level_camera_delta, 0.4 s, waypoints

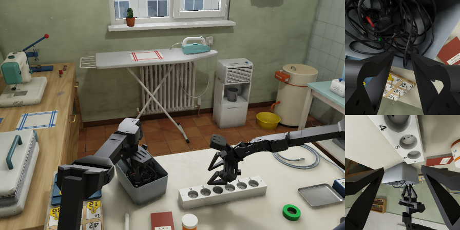R 137 674 780, -66 74 15, -15 7 -99, 66. L -130 680 795, -1 100 0, 71 1 -70, 30. Camera 789, 0 48 87, 100 -1 0

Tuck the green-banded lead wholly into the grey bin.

R500500500 L500508501501500500488
